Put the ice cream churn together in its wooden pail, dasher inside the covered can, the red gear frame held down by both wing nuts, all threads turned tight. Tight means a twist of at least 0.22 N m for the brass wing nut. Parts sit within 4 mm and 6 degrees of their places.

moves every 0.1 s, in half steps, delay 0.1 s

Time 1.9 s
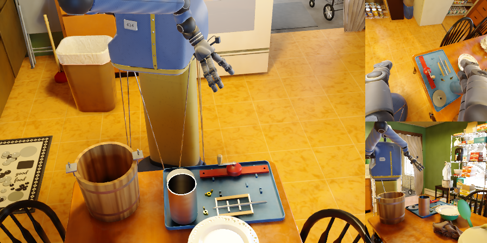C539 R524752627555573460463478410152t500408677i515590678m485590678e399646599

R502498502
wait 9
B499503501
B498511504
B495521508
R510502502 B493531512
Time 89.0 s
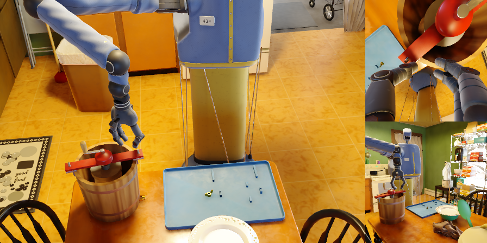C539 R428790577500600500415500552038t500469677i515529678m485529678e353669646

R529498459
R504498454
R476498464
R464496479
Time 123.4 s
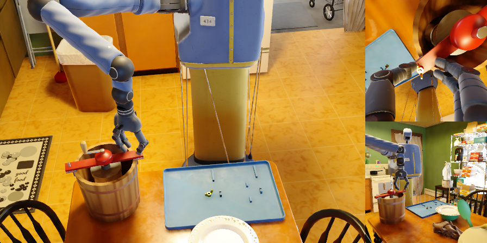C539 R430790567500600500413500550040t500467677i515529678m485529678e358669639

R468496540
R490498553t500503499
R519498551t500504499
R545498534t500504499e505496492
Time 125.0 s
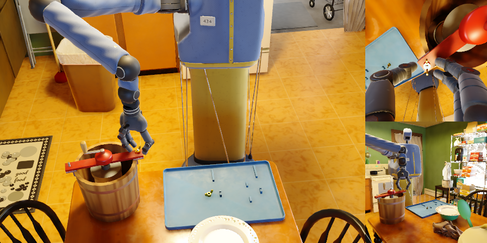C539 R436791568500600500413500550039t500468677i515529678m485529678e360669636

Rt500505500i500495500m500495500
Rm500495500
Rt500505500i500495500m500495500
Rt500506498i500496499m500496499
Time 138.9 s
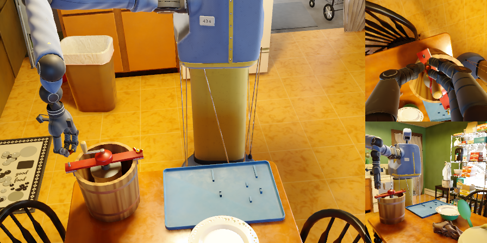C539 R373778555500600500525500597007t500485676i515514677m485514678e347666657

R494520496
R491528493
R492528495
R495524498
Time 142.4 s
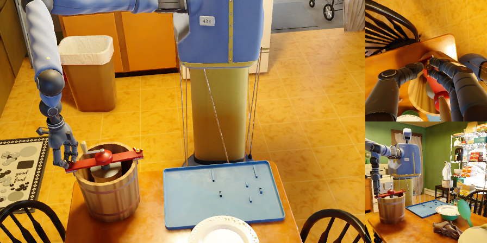C539 R370791552500600500525500597013t500482676i515517678m485518678e347672654

Rt500488500i500512500
hold
hold
Rm500501500
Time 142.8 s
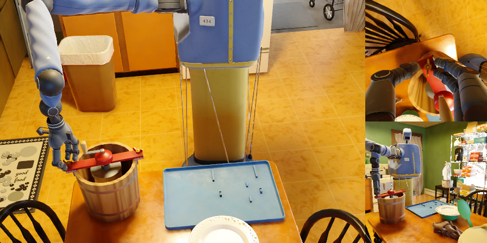C539 R370791552500600500525500597037t500470676i515528678m485529678e347672654

hold
R504496505
R505494507e500500500
R504492509e499498503
R506492511e499500503
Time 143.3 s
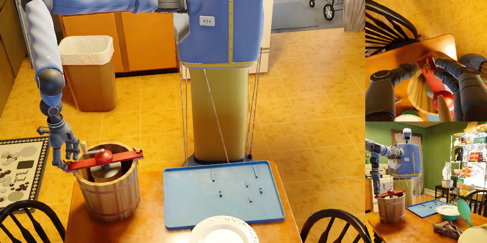C539 R370791553500600500525500597038t500469676i515529678m485530678e347672655

R503492514e496504506
R488492526e487506522
R474494540e478510538
R487496552e476512543
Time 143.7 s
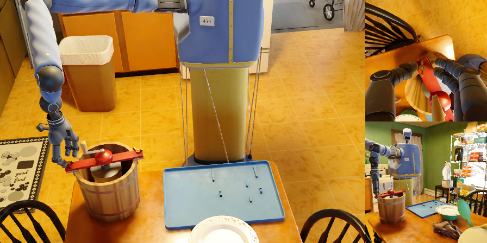C539 R368790557500600500525500597038t500469676i515529678m485530678e345671658

R513496553e480510537
R538498539500500500500e491506516
R553498516t500504500
R555496486
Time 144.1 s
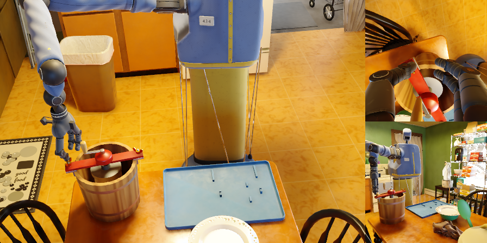C539 R372790566500600499526501597039t500468677i515529678m485530678e341673666

R541496461t500502500
R514498448
R486498452t500498500
R460498474t500496501
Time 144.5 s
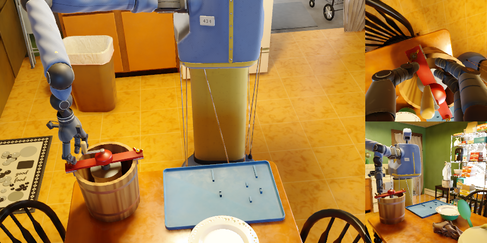C539 R377790558500600500525500597034t500473676i515529678m485530678e345671658

R452498497e496504506
R466496506t500496501e498498505
Rt500497500e500500500
hold
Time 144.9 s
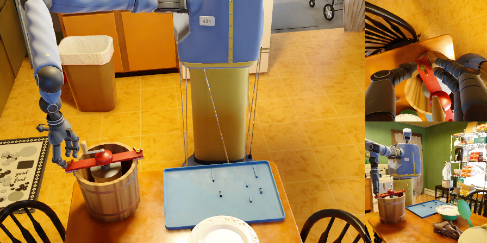C539 R369790556500600500525500597039t500468677i515529678m485530678e346671658

hold
R491496521t500501500
R484496542t500502500
R499496554
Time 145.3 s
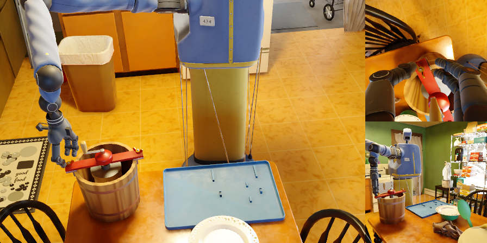C539 R368790558500600500525500597041t500466677i515529678m485530678e345671659

R525496550t500504499
R547498527
R558498500t500505499
R549498471t500504499e524488455
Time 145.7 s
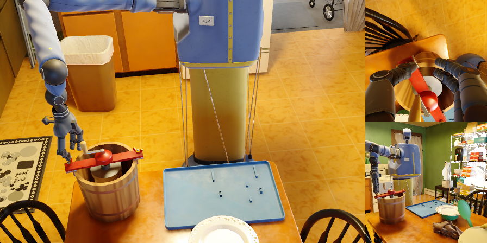C539 R373790566500600499525501597038t500469677i515529678m485530678e341673666

R529498453
R496498450
R470498460t500497501
R452498486t500496502
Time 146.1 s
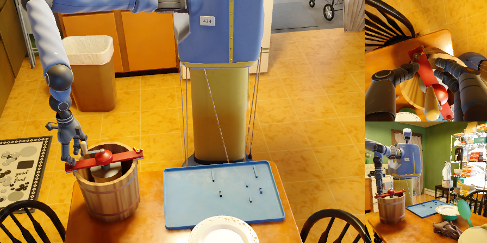C539 R376790557500600500525500597034t500474675i515529678m485530678e346671657

R449496513t500495502
R464496539t500496501
R486496554t500498500e478508543
R517496551
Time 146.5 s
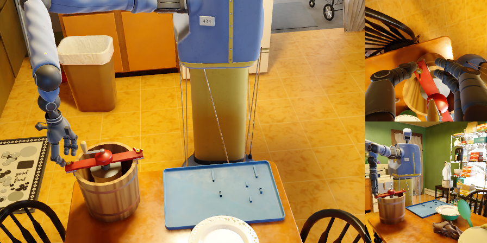C539 R367790560500600500525500597040t500467677i515529678m485530678e343673661

R541496536
R554498512t500504499
R558496483t500504499
R540496459t500503499
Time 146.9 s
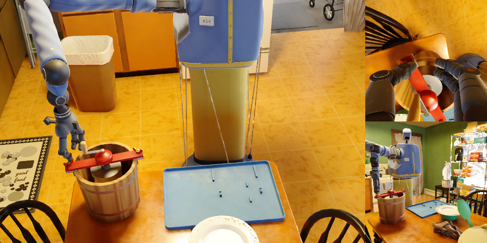C539 R375790566500600499526501597039t500469677i515529678m485530678e341673665

R513498448e528490449
R483498455
R459498471t500497501
R449498500
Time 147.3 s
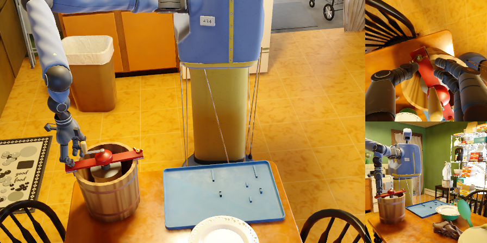C539 R375790556500600500525500597035t500472676i515529678m485530678e346671656

R454496526t500496501
R475496548
R502496555e479508540
R530496546
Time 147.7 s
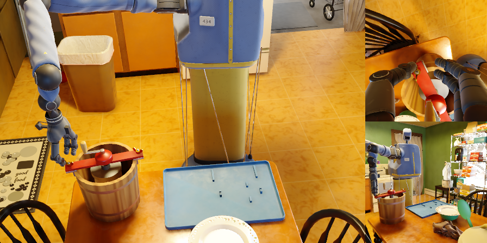C539 R367791562500600500525500597041t500466677i515529678m485530678e343673662

R550496526t500503500
R557498498t500505500
R551498470t500504500
R525498452
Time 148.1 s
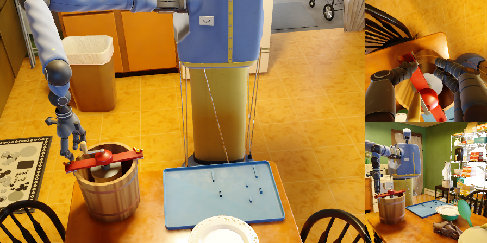C539 R376790565500600499526501597037t500470677i515529678m485530678e342673664

R497498448t500499500e525492454
R469498463t500497500e515496473
R452498486t500496500
R454496515t500496500
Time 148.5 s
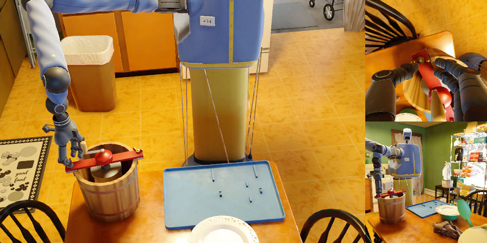C539 R373791555500600500525500597036t500472676i515529678m485530678e347670656

R467496532t500497500
R495496504
R521498464
R526498462t500501500
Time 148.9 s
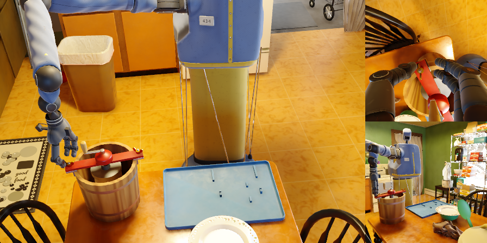C539 R369791556500600499525500597040t500467677i515529678m485530678e344672659

R513498484t500502500
hold
Rt500504500i500497500m500495500
Rt500505500i500496500
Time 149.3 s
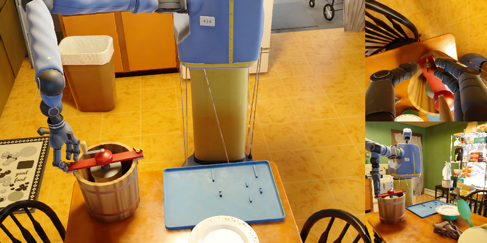C539 R371791553500600500525500597038t500469676i515529678m485530678e347671654

Ri500496500m500494500
Rt500505500i500496500m500495500
Rt500504500i500496500
Rt500506498i500496499m500495498
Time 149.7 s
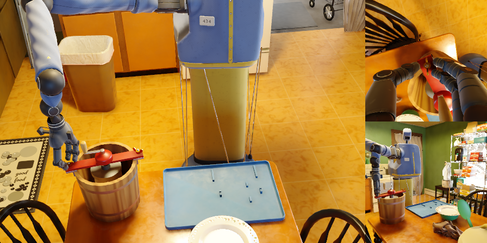C539 R371791553500600500525500597027t500475676i515524678m485523678e347671654

Rt500501500i500498500m500499500
Rt500505498i500497499m500495498
Rt500499501i500500501m500501501
Rt500503499i500498499m500497499
Rt500497501i500501501m500503501
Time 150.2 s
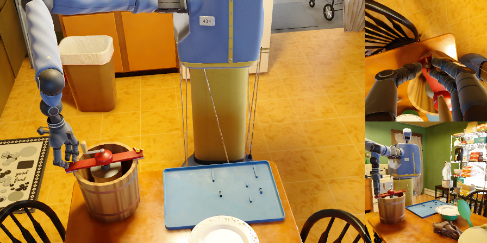C539 R371791553500600500525500597018t500479675i515521677m485519677e347671655

Rt500498501
Ri500501501
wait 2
R501498502502500489500t500505500i500495500m500495500
R498498501506500476500
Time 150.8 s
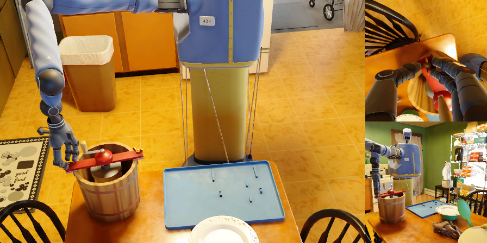C539 R371791553501600500525500597022t500477677i515522678m485522678e347671654

R494500502507500474500t500505500i500495500m500495500e500516494
R496500501507504474500t500505500i500495500m500495500
R501498502509530484500t500505500i500495500m500495500
R501498502512556498500t500502500i500495500m500500499
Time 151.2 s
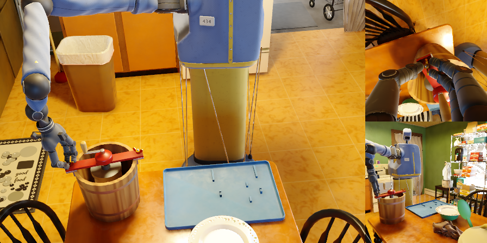C539 R370792553520598505528490595010t500483677i515516678m485517679e346674654

R501498504514568503500t500499500i500495500m500500499e499514496
R501498504514570503500t500501500i500499500m500497499
R501498504514572503500t500511496i500494497m500488496
R501498504516570503500t500521491i500488494m500479493
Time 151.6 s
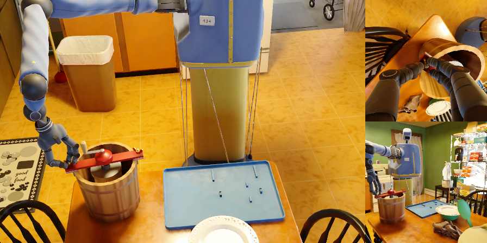C539 R370791553520598504570482569010t500483677i515512678m485519679e345677655

R503500503516570503500t500527486i500481490m500474489
R505498502514570503500i500483492m500477490e502512493
R505498502515570505500
R503500503516570503500t500518491
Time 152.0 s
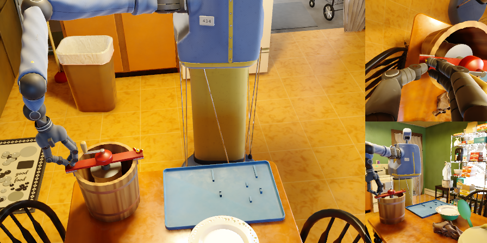C539 R369791553520598504595480522000t500493673i515509677m485516678e344680656

R503502503516570503500
R503502503516570503500e502514493
R503502503515572501500
R501502504515568501500
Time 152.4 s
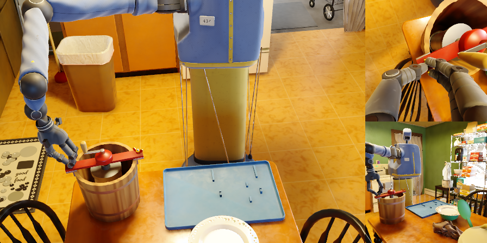C539 R370791553519598504594483469000t500492673i515507676m485517678e344682656

R501504504511542500500t500519490i500488494
R501504502506516498500
hold
hold
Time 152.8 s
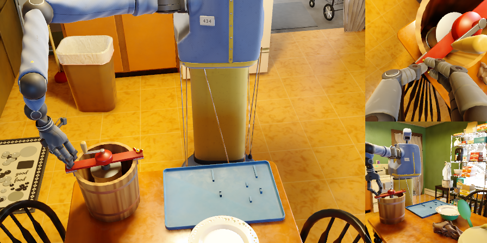C539 R370791553519598505584486447000t500492674i515505676m485518679e344684656

R501504502495476498500t500510495i500495497m500487495e504494494
R501502502490452497500t500499500i500499500m500499500
R501500502490448495500t500498500i500501500m500502500
R500498500490454497500t500497500i500501499m500504500
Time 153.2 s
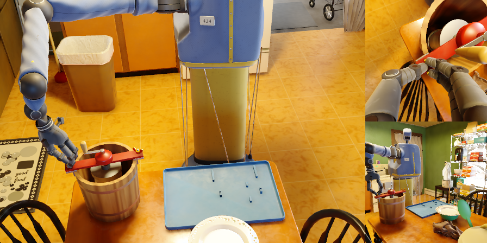C539 R370791553519598505593483467000t500491674i515508677m485516678e344682656

R500500500493472498500t500496500i500501498m500506500
Rt500491502i500506499m500506500
Rt500488503i500508500m500501500
R501498504500498500500t500486504i500510501
